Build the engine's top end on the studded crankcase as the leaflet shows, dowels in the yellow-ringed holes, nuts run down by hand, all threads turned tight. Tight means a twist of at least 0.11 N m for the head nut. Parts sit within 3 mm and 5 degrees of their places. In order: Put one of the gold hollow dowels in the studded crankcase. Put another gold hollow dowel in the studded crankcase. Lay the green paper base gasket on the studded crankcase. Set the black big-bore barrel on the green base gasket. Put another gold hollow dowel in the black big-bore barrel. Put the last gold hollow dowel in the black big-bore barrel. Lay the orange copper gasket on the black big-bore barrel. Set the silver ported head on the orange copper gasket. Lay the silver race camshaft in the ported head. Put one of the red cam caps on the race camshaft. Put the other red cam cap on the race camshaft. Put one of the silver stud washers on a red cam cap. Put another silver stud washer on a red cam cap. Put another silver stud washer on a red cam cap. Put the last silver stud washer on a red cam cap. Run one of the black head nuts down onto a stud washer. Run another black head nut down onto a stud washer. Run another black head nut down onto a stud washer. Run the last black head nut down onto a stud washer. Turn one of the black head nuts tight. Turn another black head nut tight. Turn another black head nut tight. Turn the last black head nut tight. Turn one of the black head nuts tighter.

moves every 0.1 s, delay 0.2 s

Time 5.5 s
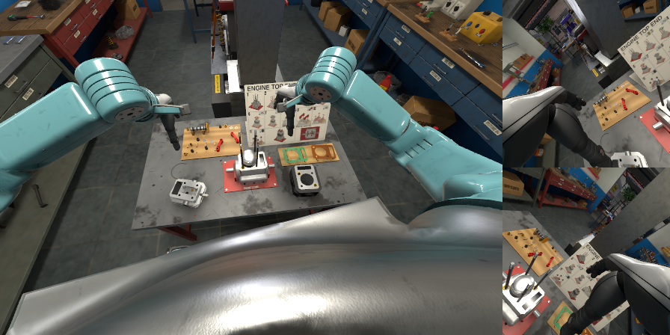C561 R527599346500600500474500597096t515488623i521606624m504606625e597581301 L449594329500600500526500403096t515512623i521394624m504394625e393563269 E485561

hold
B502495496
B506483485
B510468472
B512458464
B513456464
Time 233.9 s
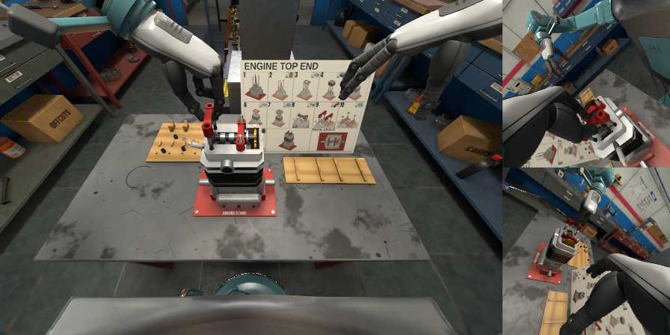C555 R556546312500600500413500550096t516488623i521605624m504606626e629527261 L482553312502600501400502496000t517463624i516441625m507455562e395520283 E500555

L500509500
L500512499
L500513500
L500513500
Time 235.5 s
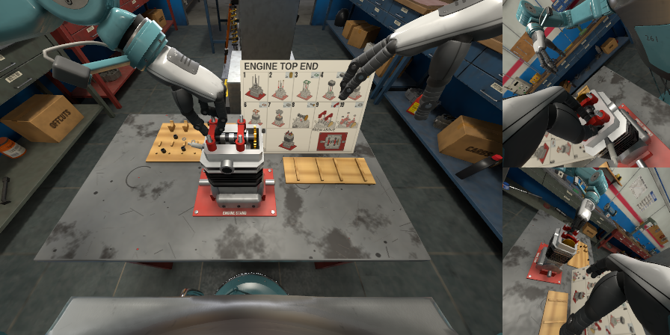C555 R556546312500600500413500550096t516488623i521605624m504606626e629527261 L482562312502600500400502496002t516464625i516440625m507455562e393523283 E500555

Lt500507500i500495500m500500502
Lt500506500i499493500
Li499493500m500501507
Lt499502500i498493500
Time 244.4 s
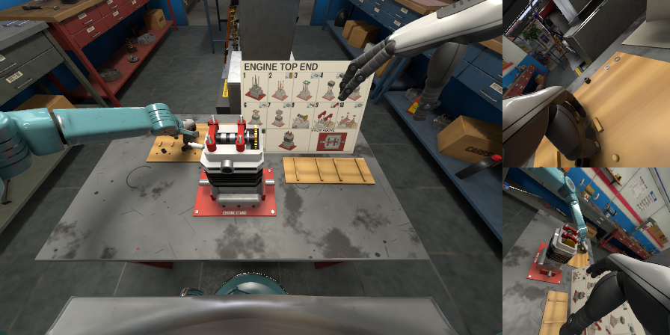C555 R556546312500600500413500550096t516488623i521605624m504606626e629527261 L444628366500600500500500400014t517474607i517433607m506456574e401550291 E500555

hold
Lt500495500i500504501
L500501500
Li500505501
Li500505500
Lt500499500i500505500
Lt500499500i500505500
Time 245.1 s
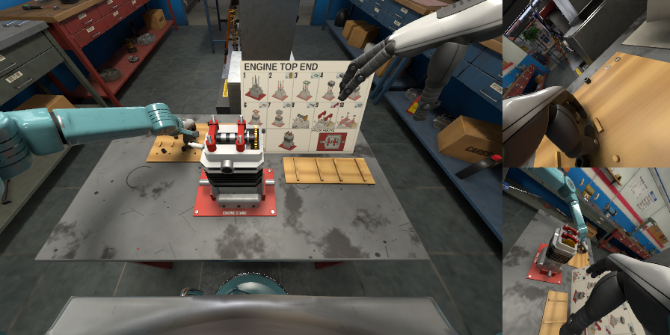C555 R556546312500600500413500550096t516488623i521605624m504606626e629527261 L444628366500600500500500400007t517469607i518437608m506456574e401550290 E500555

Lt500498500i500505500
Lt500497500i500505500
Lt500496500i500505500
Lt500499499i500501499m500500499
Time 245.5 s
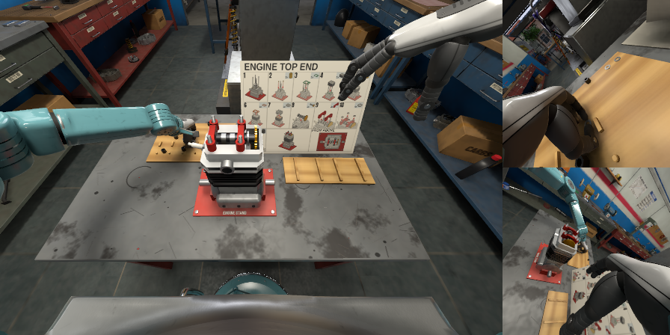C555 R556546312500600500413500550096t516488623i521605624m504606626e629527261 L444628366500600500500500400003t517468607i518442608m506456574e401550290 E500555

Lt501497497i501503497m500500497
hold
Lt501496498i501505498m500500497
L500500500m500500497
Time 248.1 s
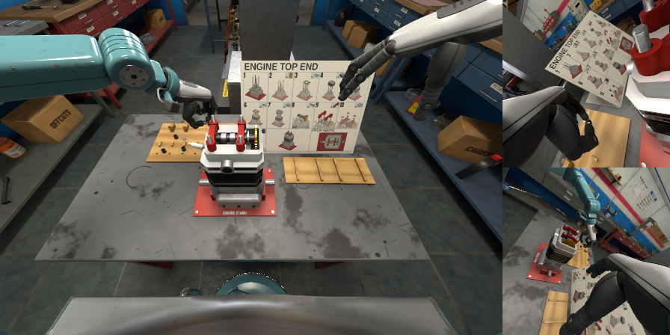C555 R556546312500600500413500550096t516488623i521605624m504606626e629527261 L471582342499600500435499424003t518467607i519442608m507456565e395526285 E500555

L524466480499518499500
L524467479499518500500
L524467479500519500500
L524474479500519500500
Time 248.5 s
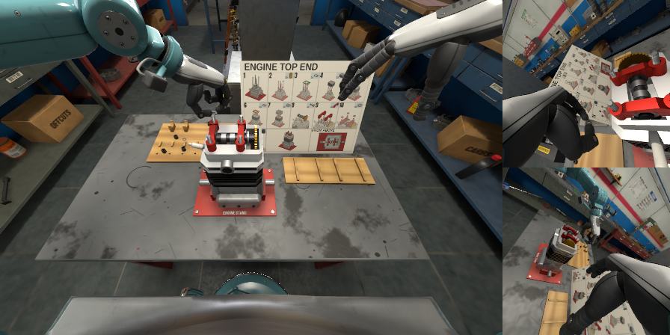C555 R556547312500600500413500550096t516488623i521605624m504606626e629527261 L480569335500600500419500441003t518467607i519442608m507456565e397522286 E500555

L524486479499518500500
L523497481499517500500
L520503483500515500500e513501508
L514504488500511500500e508501505
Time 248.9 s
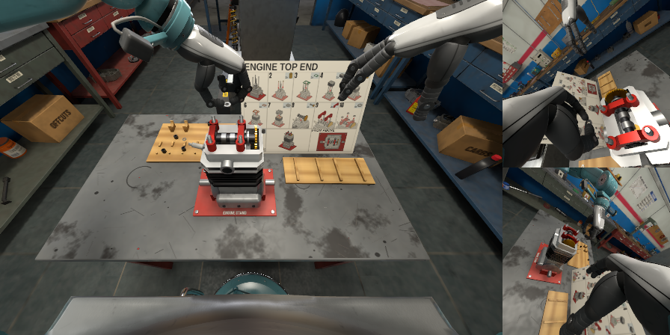C555 R556547312500600500413500550096t516488623i521605624m504606626e629527261 L491558325499600500406499466003t518467607i519442608m507456565e403520289 E500555

L507502494
hold
hold
hold
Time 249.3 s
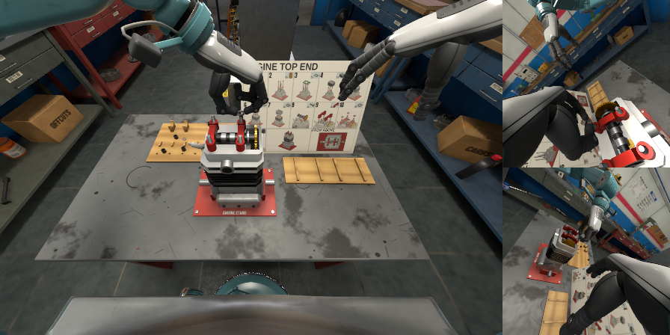C555 R556546312500600500413500550096t516488623i521605624m504606626e629527261 L497559320499600500402499482003t518467607i519442608m507456565e407520292 E500555

hold
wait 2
L499502500500500499500
L499504500501500498500
L500505500
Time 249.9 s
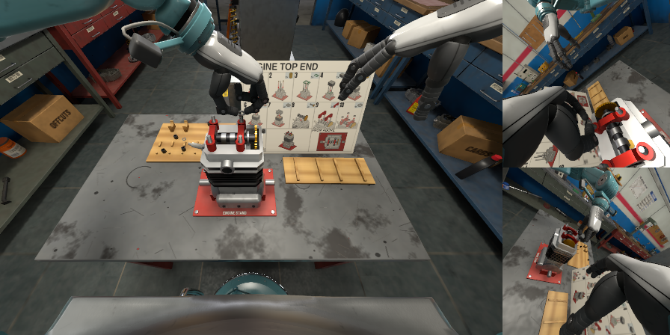C555 R556546312500600500413500550096t516488623i521605624m504606626e629527261 L497559320500600500402500482003t518467607i519442608m507456565e407520292 E500555

L500505500
L500506500t499496498m500499500
L500506500
L500506500
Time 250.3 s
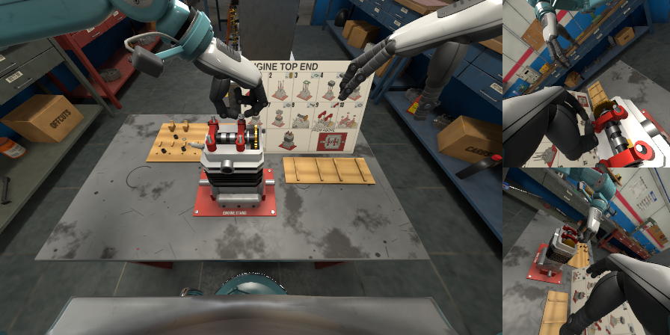C555 R556546312500600500413500550096t516488623i521605624m504606626e629527261 L497562320501600501402501482003t518467607i519442608m507456565e406522292 E500555

L500505500
L500503500
hold
hold
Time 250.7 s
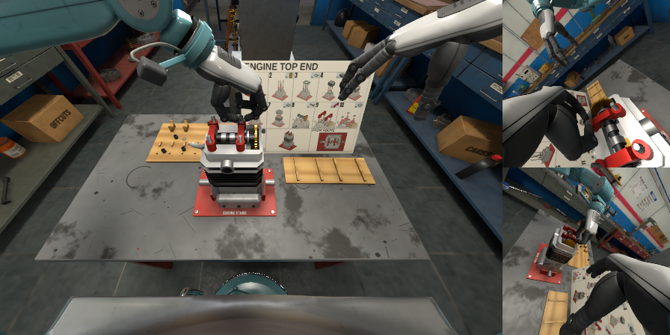C555 R556546312500600500413500550096t516488623i521605624m504606626e629527261 L497564320501600501402501482003t517467607i519442608m507455565e406523292 E500555

Lt500497499i501504498
Lt500499499i500501499
Lt500501500i500499500
Lt500502500i500498500
Lt500503500i500498500
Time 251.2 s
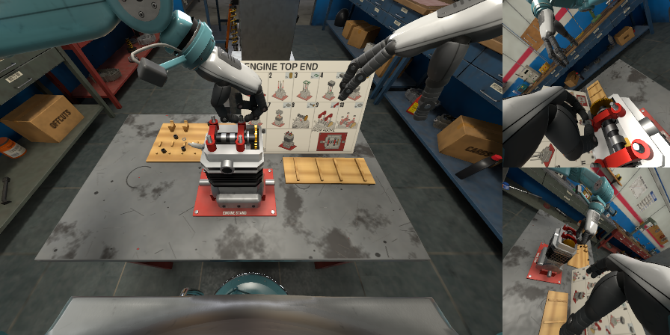C555 R556546312500600500413500550096t516488623i521605624m504606626e629527261 L497564320501600501402501482003t517467607i519442608m507455565e406523292 E500555

Lt500506500i499493500m500501503
Lt500505501i499492500m500501506
Lt500503500m500500506
Lm500500506
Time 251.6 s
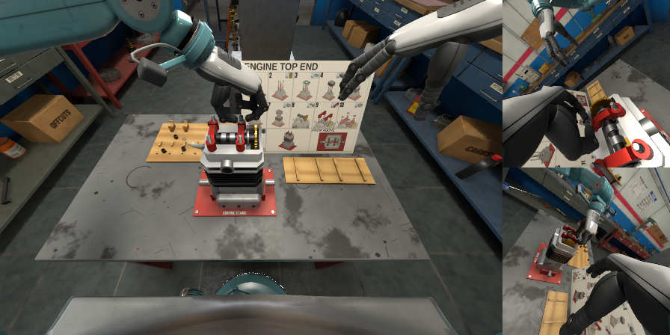C555 R556546312500600500413500550096t516488623i521605624m504606626e629527261 L497564320501600501402501482010t517472607i518437608m507456566e406523292 E500555

Lt500500499m500500504
hold
hold
Lm500500501
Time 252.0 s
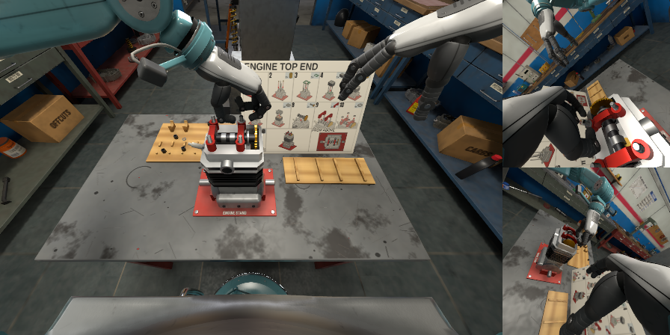C555 R556546312500600500413500550096t516488623i521605624m504606626e629527261 L497564320501600501402501482014t517473607i518433608m507456573e406523292 E500555

hold
L500499500
L500493500
L499486501
L497484507500496500500
L495487515500492500500
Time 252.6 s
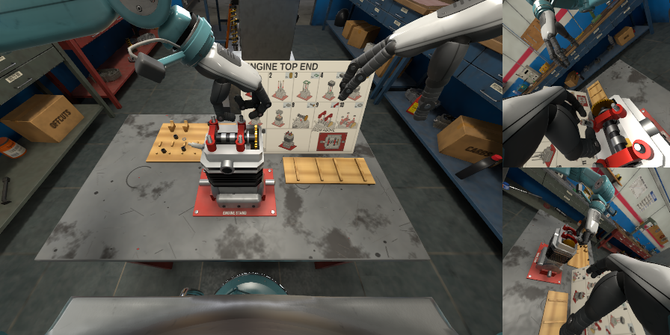C555 R556546312500600500413500550096t516488623i521605624m504606626e629527261 L497561320501600501402501482014t517473606i518433608m507456574e406522292 E500555

L491499524500488500500e499496498
L488511532500484500500e497499498
L487518535500482500500e500503501
L487522535500482500500e500506502
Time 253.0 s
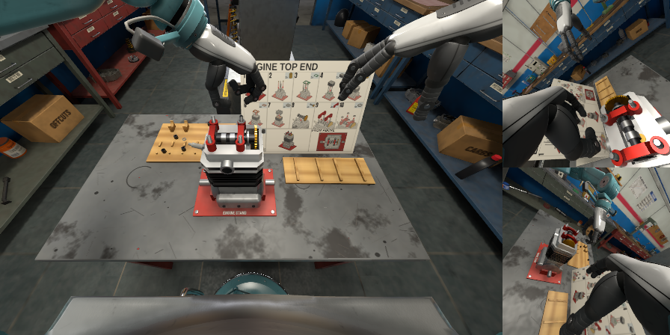C555 R556547312500600500413500550096t516488623i521605624m504606626e629527261 L494559328501600501405501468014t517473606i518433608m507456574e406520291 E500555

L487523535500482500500e502506503
L487523535500482500500e504506504
L487522535501482500500
L487524535501482500500
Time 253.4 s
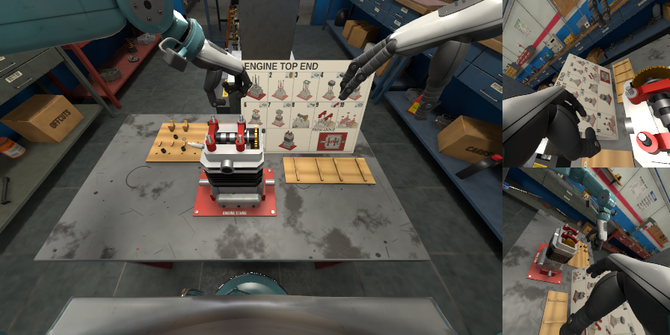C555 R556546312500600500413500550096t516488623i521605624m504606626e629527261 L488569345501600500419501441014t517473606i518433608m507456574e407522292 E500555

L488524535500482500500
L488524535500482500500
L488527533500483501500
L488531531501483501500e514512508
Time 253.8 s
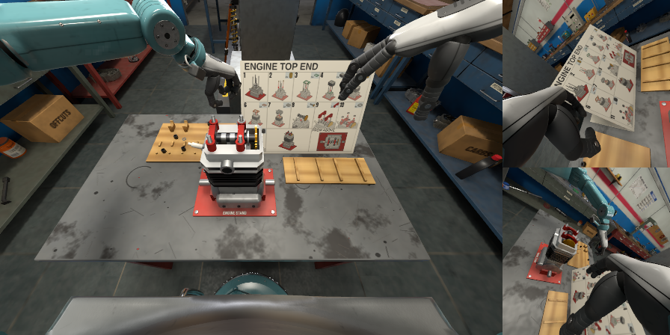C555 R556546312500600500413500550096t516488623i521605624m504606626e629527261 L483578359501600500435500424014t517473606i518433608m507456574e410525294 E500555

L490537529501485500500e515514508
L491543527501487500500e518518509
L491545526500487500500
L491544525500487500500
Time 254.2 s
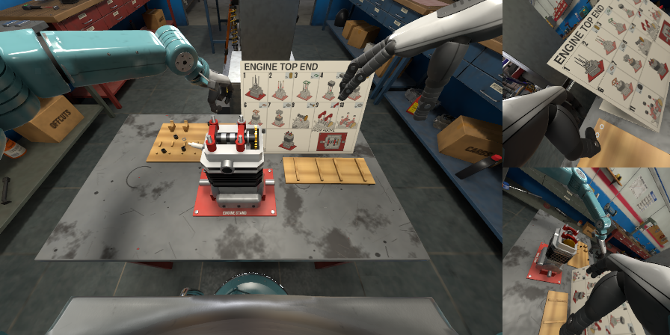C555 R556546312500600500413500550096t516488623i521605624m504606626e629527261 L478593372500600500455500411014t517473606i518433608m507456574e416531298 E500555

L491544524501487500500
L491543524501488500500
L493537520501489500500
L495528515501492500500
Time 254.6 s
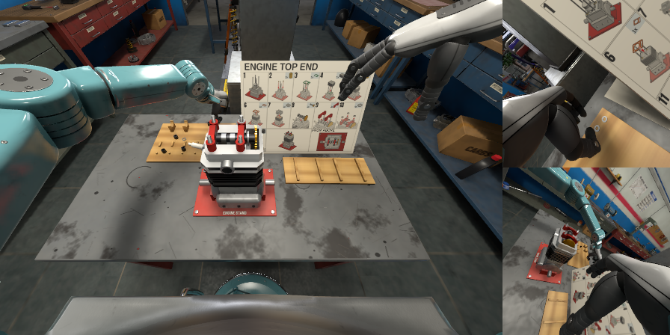C555 R556546312500600500413500550096t516488623i521605624m504606626e629527261 L473612383500600500473500404014t517473606i518433608m507456574e425543302 E500555

L498515509501496500500
hold
hold
hold
